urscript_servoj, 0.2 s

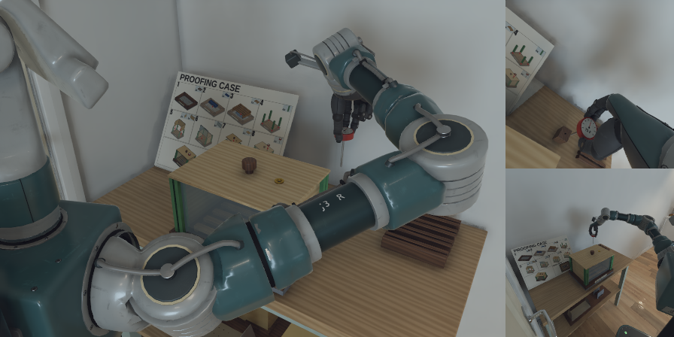R joints 122 60 -109 90 76 -76 52, 614 -348 262, 0 0 -100, 92 -38 0, 35, tips 15 21 124, 24 71 125, 7 71 125, -10 43 56, -22 42 50. Torso joints 609. Base. Camera -279 -318 662, 86 17 -49, 18 -98 -1
servoj([2.1292, 1.0422, -1.9004, 1.5628, 1.3327, -1.3233, 0.9118])
rq_move(162)
set_thumb([0.015, 0.021, 0.124])
set_index([0.024, 0.071, 0.125])
set_middle([0.007, 0.071, 0.125])
set_ring([-0.010, 0.043, 0.056])
set_little([-0.022, 0.042, 0.050])
set_torso([0.609])
set_base([0.000, 0.000, 0.0000])

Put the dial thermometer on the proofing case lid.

servoj([2.2034, 1.0364, -1.8542, 1.6905, 1.3619, -1.4591, 1.0052])
rq_move(202)
set_thumb([0.016, 0.038, 0.120])
set_index([0.023, 0.061, 0.123])
set_middle([0.006, 0.063, 0.123])
set_little([-0.021, 0.041, 0.051])
set_base([0.000, 0.000, -0.0001])
